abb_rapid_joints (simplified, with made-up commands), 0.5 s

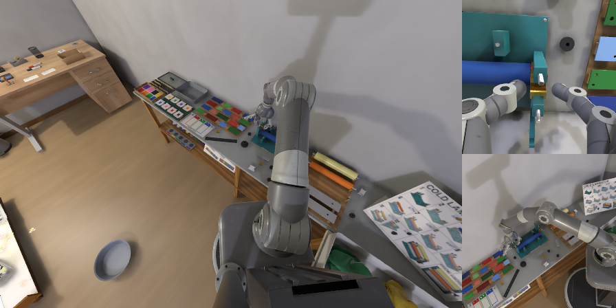R joints 15 62 7 65 -21 61 -72, 748 -126 93, 2 4 -100, 69 72 4, 34, tips 0 -30 175, 30 121 160, 0 28 178, -30 122 160. Torso joints 846. Base. Camera 10 151 897, 54 -4 -84, -8 -100 0
MoveAbsJ [15.0,62.0,6.7,65.4,-20.9,61.3,-72.0], v10, fine, tool0;
g_MoveTo 34.4;
Set_thumb [0.0,-29.6,175.4];
Set_index [30.3,121.5,159.9];
Set_middle [0.0,28.0,178.2];
Set_ring [-30.3,121.8,159.7];
Set_torso [846.4];
Set_base [0.0,0.0,0.0];

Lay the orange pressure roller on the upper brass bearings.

MoveAbsJ [15.0,58.2,6.7,66.2,-21.6,64.9,-73.2], v100, fine, tool0;
g_MoveTo 34.3;
Set_thumb [0.0,-29.8,175.4];
Set_index [30.3,125.5,155.9];
Set_middle [0.0,27.9,178.4];
Set_ring [-30.3,124.8,156.7];
Set_base [0.1,0.0,0.0];
